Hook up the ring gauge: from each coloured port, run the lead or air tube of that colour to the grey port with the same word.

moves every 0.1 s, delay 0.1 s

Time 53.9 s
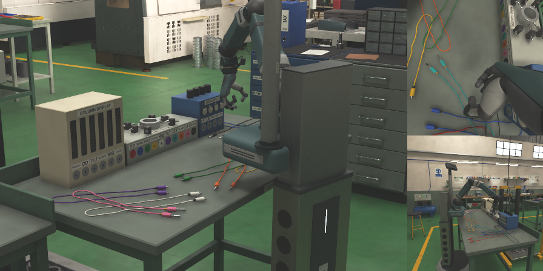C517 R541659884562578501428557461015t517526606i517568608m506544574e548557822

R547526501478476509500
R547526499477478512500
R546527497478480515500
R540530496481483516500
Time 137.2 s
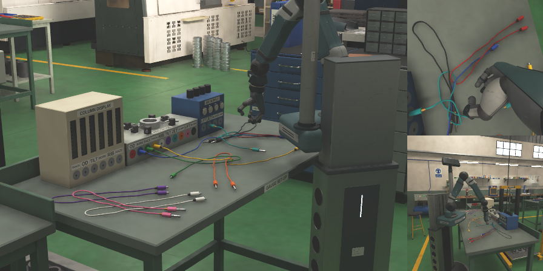C517 R545672886432573511573568502015t517526606i518568608m506543574e596545837

R536500507499509499500
R520500504499505499500
R507500502500502500500
hold
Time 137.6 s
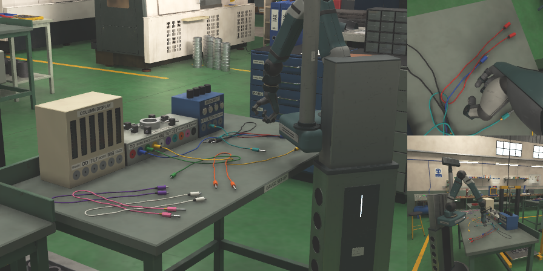C517 R557672888434573518574567494015t517526606i518568608m506543574e602543836

hold
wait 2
R500500501
hold
R500501501
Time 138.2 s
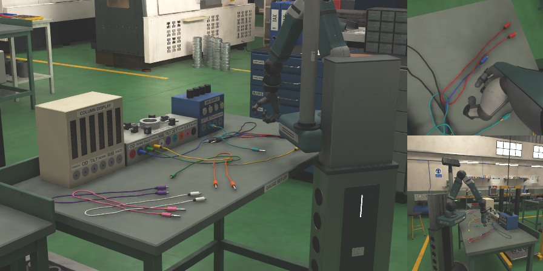C517 R558672888434573518573568494015t517526606i518568608m506543574e602543836

hold
hold
hold
B499500501
B496500507
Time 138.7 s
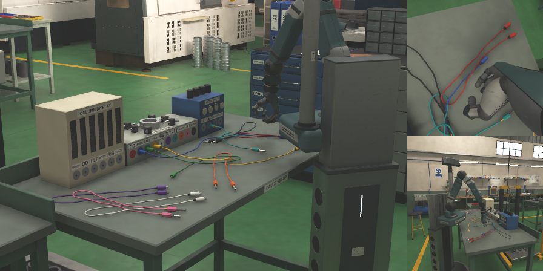C517 R558672888434573518573568494015t517526606i518568608m506543574e602543837

B492500515
B488500523
B483500531
B479499538
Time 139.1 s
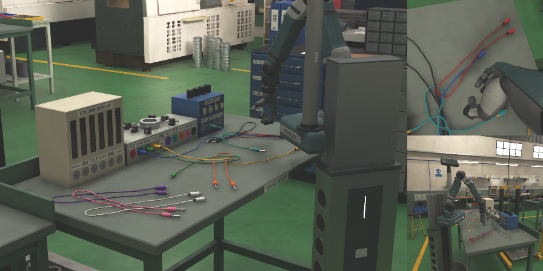C517 R554672881434573515574567497015t517526606i518568608m506543574e601543833

R500499499 B476499545
B472499551
B469498557
B466498563
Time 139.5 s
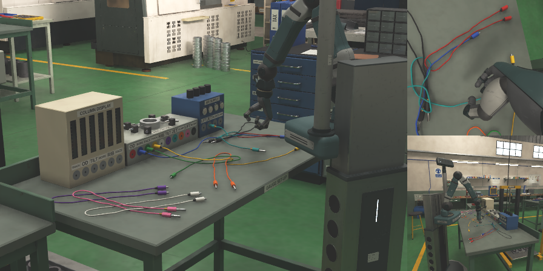C517 R546672860432573505573567508015t517526606i518568608m506543574e600543819

B463498567
R500500500 B460497571
B459497576
R501499499500499500500 B457497578
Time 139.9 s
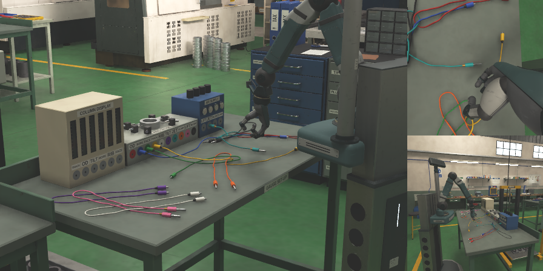C517 R541672826433573490570567523015t517526606i518568608m506543574e602543799

R501500500 B456497580
B455496583
B455496583
B454496582
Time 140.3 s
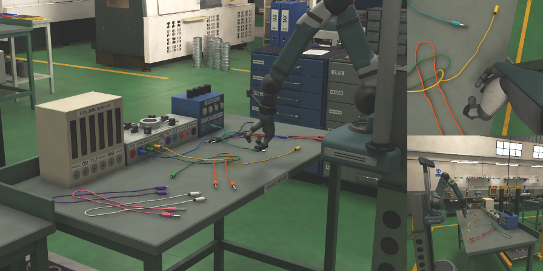C517 R543672786437573474562567540015t517526606i518568608m506543574e609543775

B455496581
B456496580
B457496578
B458497575
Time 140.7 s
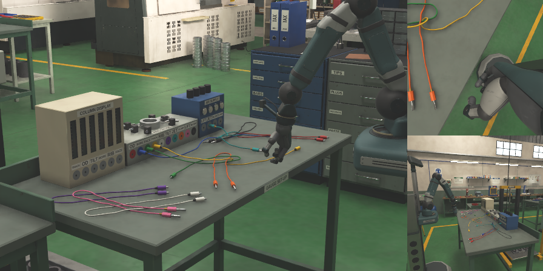C517 R556672748446573459550567554015t517526606i518568608m506543574e622543754

B460497571
B463497567
B466497563
B468498557
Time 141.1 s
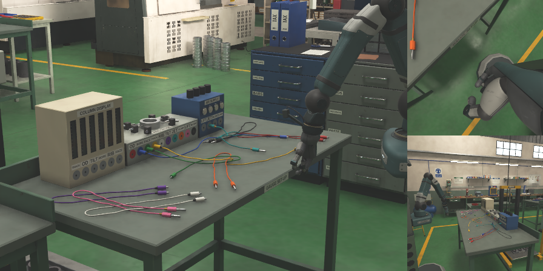C517 R574672719456573448537567564015t517526606i518568608m506543574e638543738

B471498550
B475498545
R499500501 B479498539
B483499531
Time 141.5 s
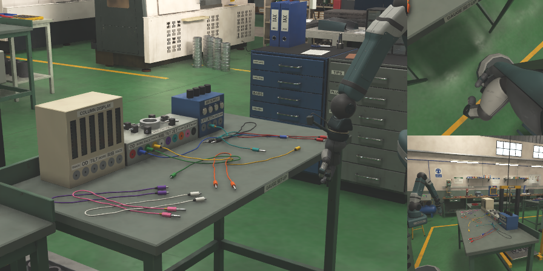C517 R591672700464573442527567569015t517526606i518568608m506543574e652543729

B487499523
R500500500500501500500 B491499516
R499500500 B495499510
B501499506
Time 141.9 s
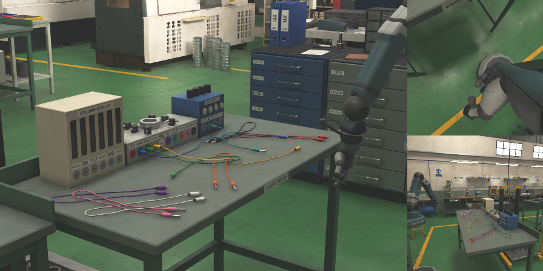C517 R599672694467573440524567570015t517526606i518568608m506543574e659543725

B509499507
B518499513
B527500522
B535500530
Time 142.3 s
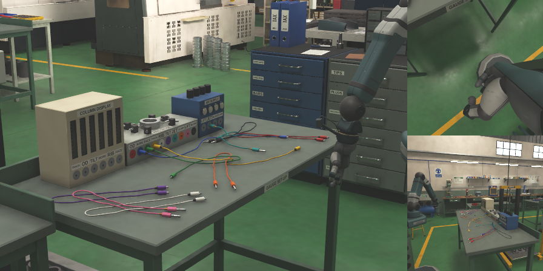C517 R594672693467573440523568570015t517526606i518568608m506543574e656543725

B542501534
B549502538
B556502541
B561503542
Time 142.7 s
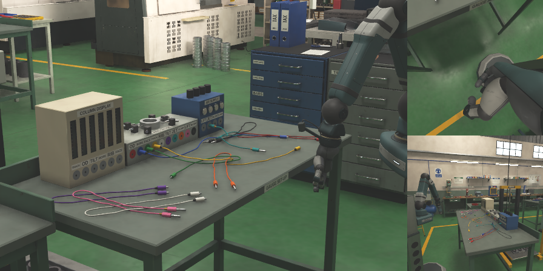C517 R579672683473573437517568572015t517526606i518568608m506543574e640543721

B565503545
B568504545
B570504545
B571504545
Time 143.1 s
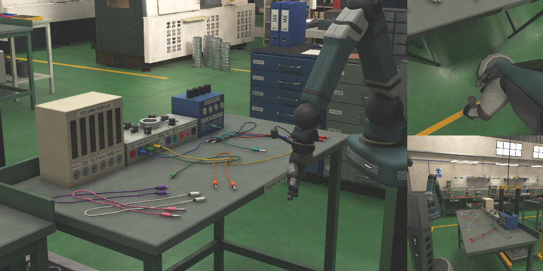C517 R558672666481573435508567573015t517526606i518568608m506543574e615543711

B569504542
B567504540
B565504538
B561504534
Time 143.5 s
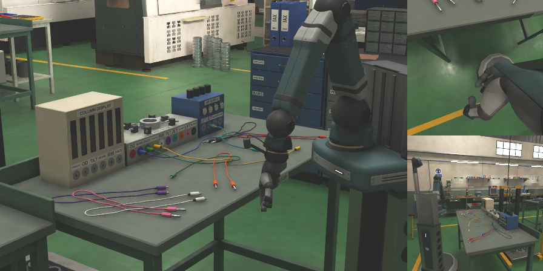C517 R539672646489573433498567574015t517526606i518568608m506543574e589543698

B555503530
B548503525
B541502521
B533502516
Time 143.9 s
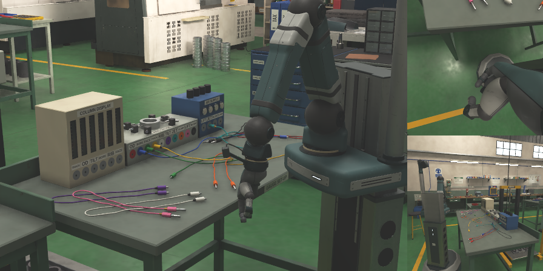C517 R526672629496573432491567573015t517526606i518568608m506543574e570543685

B524502512
B516502507
hold
R500500501
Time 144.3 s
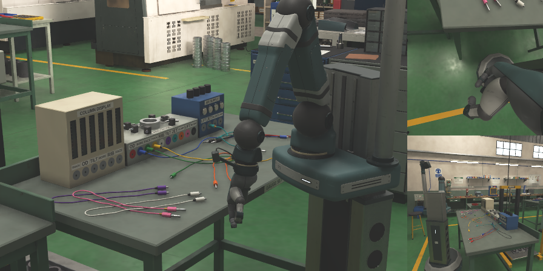C517 R520672622498573432489567573015t517526606i518568608m506543574e561543678

hold
hold
hold
hold
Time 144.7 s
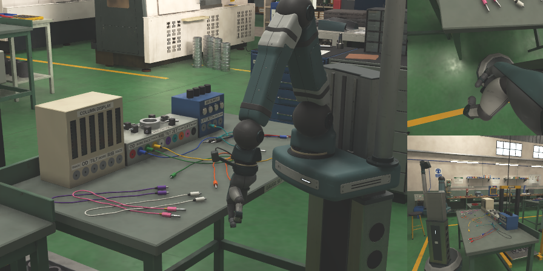C517 R520672623498573432489567573015t517526606i518568608m506543574e560543678

hold
hold
hold
R487500507502504498500 B500500500
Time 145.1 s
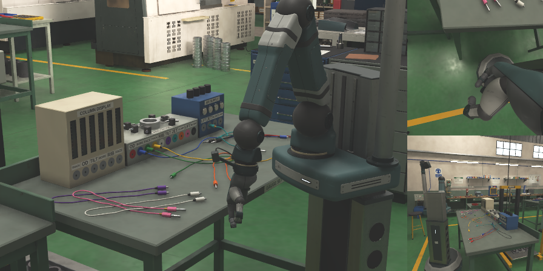C517 R521672622498573432489567573015t517526606i518568608m506543574e561543678

R472500516504509496500
R461501523506512495500
R457501528506514494500
R457501532506515493500
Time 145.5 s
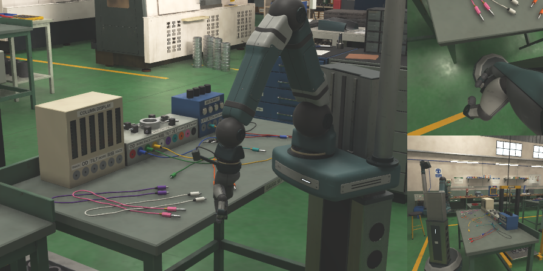C517 R508673630494578438503563578015t517526606i518568608m506543574e556544678

R459501535506515492500
R461502537505514492500
R463502539505514492500
R466501541504514492500
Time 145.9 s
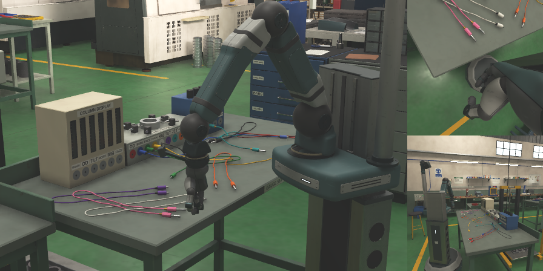C517 R491674646491584446527554580015t517526606i518568608m506543574e545548680

R468501542504514492500
R470502543503514492500
R473502544503514492500
R476501546503514492500
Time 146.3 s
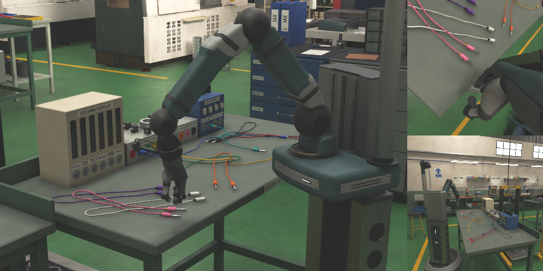C517 R477674666491588453549545575015t517526606i518568608m506543574e533553686

R478501546502514492500
R481502548502514492500
R483502549501514492500
R486502549501513492500
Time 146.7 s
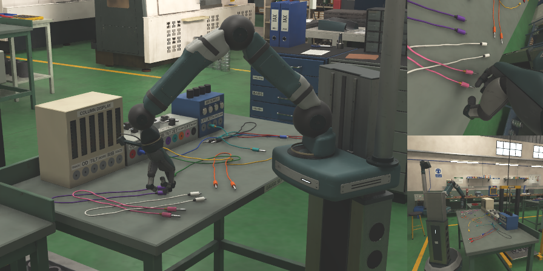C517 R468675687493590457569536563015t517526606i518568608m506543574e523559695

R489502550500513492500
R492502551500513492500
R494502551500513492500
R496502551499513492500
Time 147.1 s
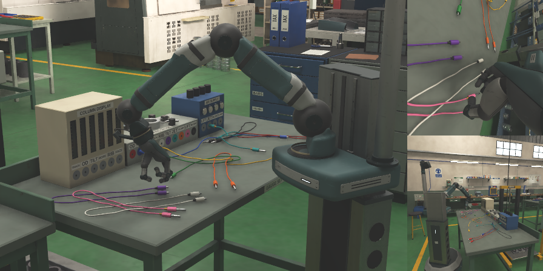C517 R463676710496591458584526548015t517526606i518568608m506543574e516566707

R499502552499512492500
R502502552498512492500
R505501552498512492500
R507502552498513492500
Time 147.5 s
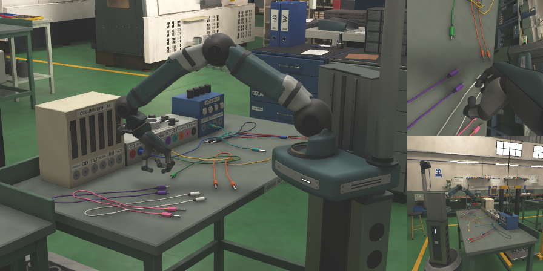C517 R464676734499590456594516531015t517526606i518568608m506543574e512575721

R510502551498513493500
R512502551497512493500
R515503550496512493500
R516509546497511494500
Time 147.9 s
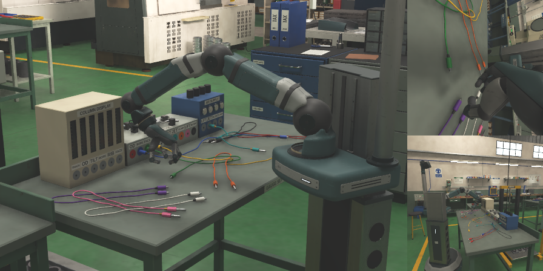C517 R469677757500588452599506512015t517526606i518568608m506543574e511585736

R515515539497510495500
R510523525498506497500
R505526511499503498500
R501518502
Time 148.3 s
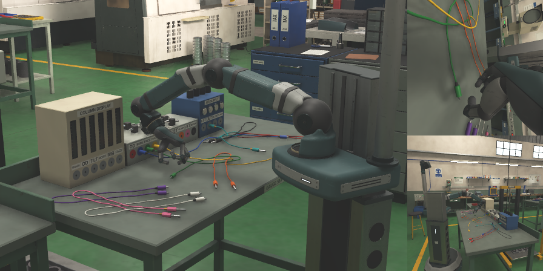C517 R474684771500586448600500500015t517526606i518568608m506543574e512598749

hold
hold
hold
hold
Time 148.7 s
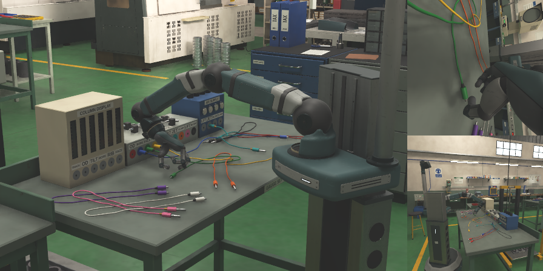C517 R474687771500586448600500500015t517526606i518568608m506543574e512602750

hold
R500508500
R500517500500500501500
R500519500
R500516500
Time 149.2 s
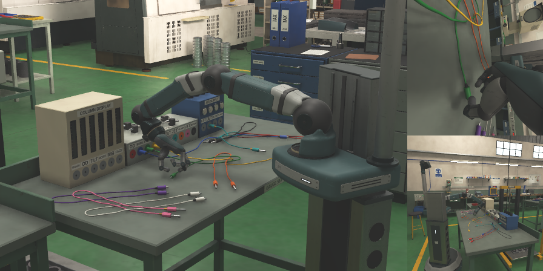C517 R474691771500586448600500500015t517526606i518568608m506543574e511604750

R500510499
hold
Ri499500501
R500503500500500500500t500500501
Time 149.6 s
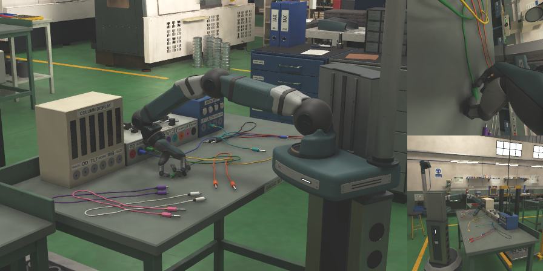C517 R474695771500586449600500500015t517526606i518568606m506543574e511606750

Rt501505501i500496502
Ri500496501
hold
Ri500496501
Ri500496501
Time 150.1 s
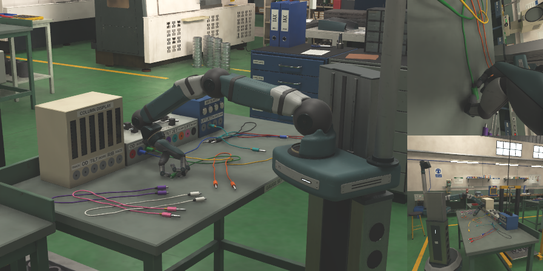C517 R474694771500586449600500500009t517530606i518565607m506543574e511606750

Rt500501500i500496501
Rt500502500i500496501
Rt500503500i500496501
Ri500496501
Rt501503500i501496501
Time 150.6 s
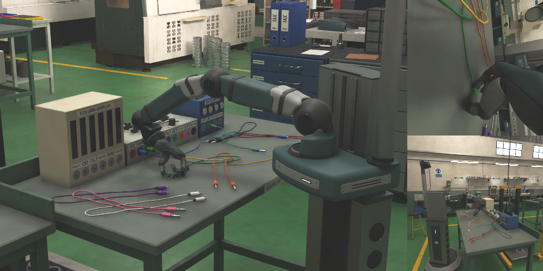C517 R474694771500586449600500500005t517532606i518561607m506543574e511606750

Rt501498500i500500501
Rt501507496i501492496m500500498
Rt502517490i503484490m500500497
Rt504523485i505480486m500500497
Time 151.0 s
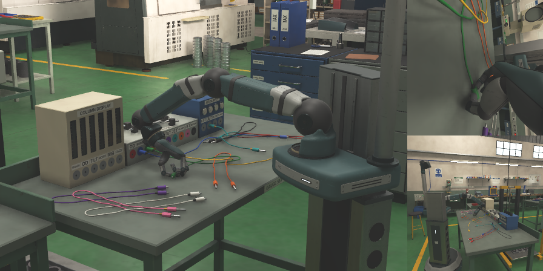C517 R474694771500586449600500500003t517533606i518559607m506543574e511606750

Rt503522487i504481488m500500497
Rt503522486i504480487m500500497
Rt503521488m500500497
Rm500500497
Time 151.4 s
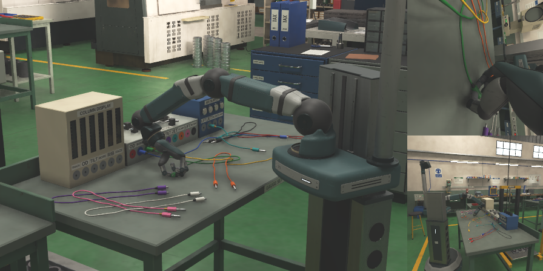C517 R474695771500586449600500500000t518537604i519558606m506543570e511606750

Ri504479487m500500497
R501501501
R501488501m500500497
R501473501499499501500
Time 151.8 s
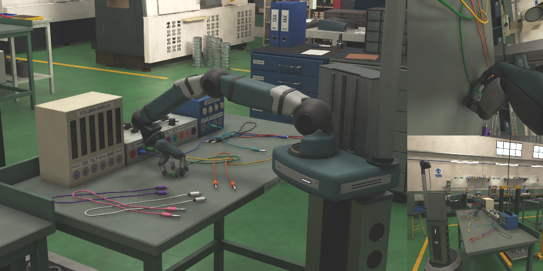C517 R474694771500586449600500500000t518537605i519558607m506543566e511606750

R500458501497496504500t502517489i503482488m500501497
R499452501495493507500t502514492i503485491m500501497
R498452502491487512500t501510495i501489494
R498455503488481517500t502512494i503487493m500501499
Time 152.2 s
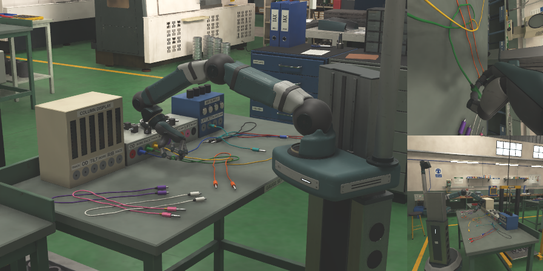C517 R474676771497583444599508507000t518536605i518558607m506544562e514594749

R497461503487477519500t502515492i503485491
R496468503487476519500t503517490i504483489
R495477504488475519500t503519488i504481487m500500501
R494484504489474518500
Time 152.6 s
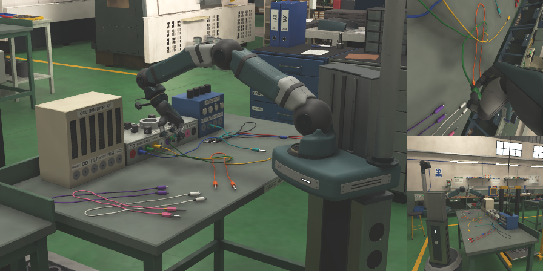C517 R472660772498570428585539535000t518536605i519558607m506545562e519583747

R493491503490474518500t502515491i503485490m500501499
R492496503491473517500t502511494i502488493
R493499503491472516500t501508496i501491495
R493500503492472516500
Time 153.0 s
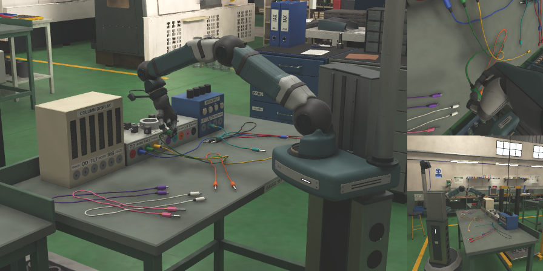C517 R470656773511559420553564555001t518536605i520557607m506546561e521580747

R492500503493472516500m500499501
R492500502494471515500
R492500502494470514500
R492500502495470514500
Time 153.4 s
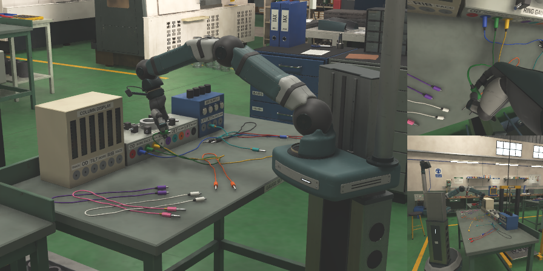C517 R467656774533556424511578562001t517535605i519557607m506545562e520580746

R492500501496469513500
R493499501496469513500t501511495i502490494
R493499501497469512500
R493499500498469511500t502509496
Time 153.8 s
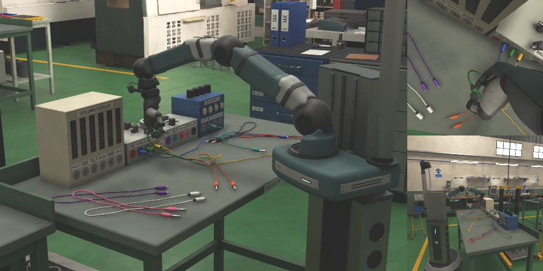C517 R465656776554560441468580552001t517535605i519557607m506545562e519579745

R493499499498469511500i502491494
R494499499499468510500t502511495i502490494
R494498500500468510500t501510496i502491495
R494499499500468509500t501511495i502490494
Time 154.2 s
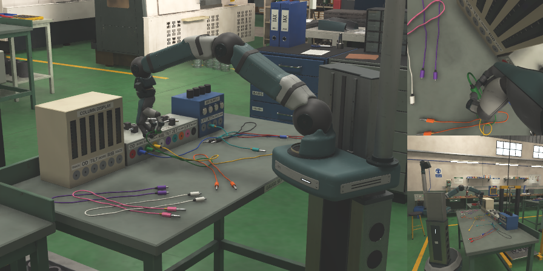C517 R462656776566568468437573527001t518535605i519557607m506545562e519577742

R494499499501468509500t501510495
R495499499502467508500t501509496i502491495
R495500499502467508500
R494501499503468507500t501511495i502490494
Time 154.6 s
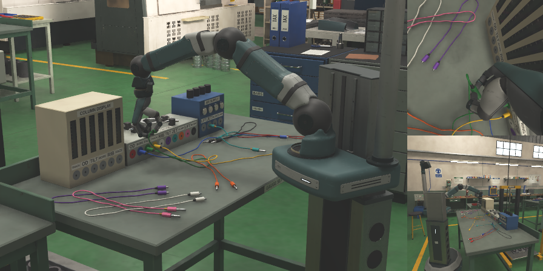C517 R460656777564577502423564493001t517535605i519557607m506545562e521573739

R492505500504468507500t501509496i501491494
R490509502504467506500
R487514503505467506500t502511495i502490494m500500501
R483520504506468506500
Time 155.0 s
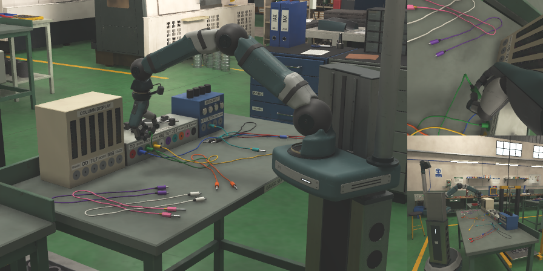C517 R455659779547581534429558460001t517535605i519557607m506545562e522569735

R479527506507468505500t503513493i503487492
R476533509507468505500t503516492i503485490
R475536510507471504500t503518490i504483488
R475535510507476503500t503520489i504482487
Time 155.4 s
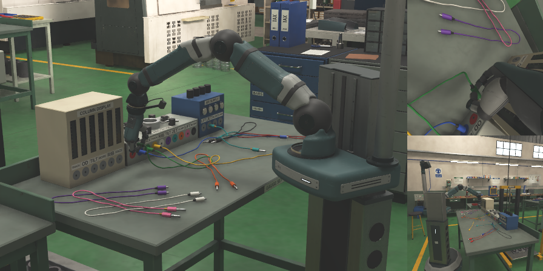C517 R445672783519579558450559436001t518536605i519557607m506545563e518574735

R478532510504486502500t503522487i505480485
R482528511502494501500t503521487
R484519512501498501500
R485510511
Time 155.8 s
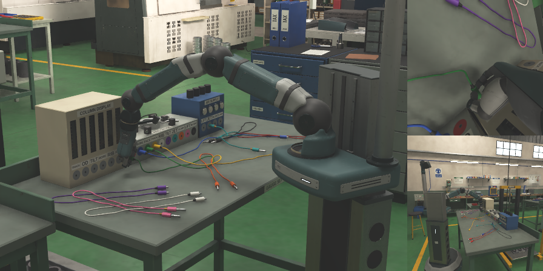C517 R435685788506577564461561431000t518536605i519557607m506545563e511586738

R491504506t503519489i504481486
R497502502t503517491i504482488m500500499
R500500500t502515492i503484489
Rt502511495i503488492
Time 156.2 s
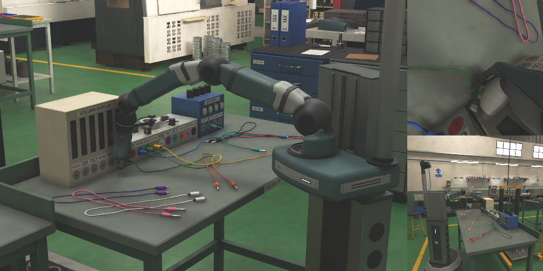C517 R432686790506576564461561431000t518536605i519558607m506545562e509593740

Rt502508497i502490494
Ri502490494
R499500500500502501500
R497500500500504502500
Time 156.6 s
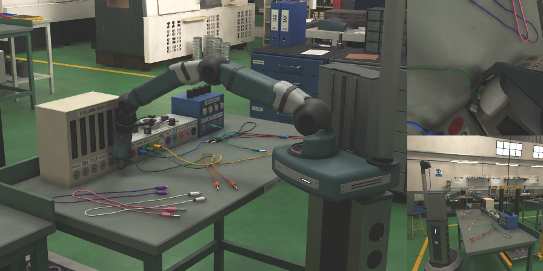C517 R432686790506576564461561431001t518535606i519557607m506545562e509593740

R495501502500504502500
R494501503
R496500503500501501500
R498499502
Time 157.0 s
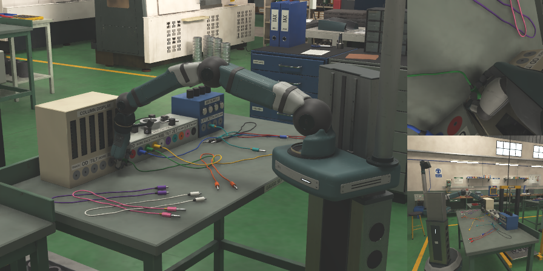C517 R430687791507577564456560433001t518535606i519557607m506545562e508595740

Rt501511494i502489493m500500501
Rt502513493i503487492
Rt502516491i504485490
Rt502518490i504483488
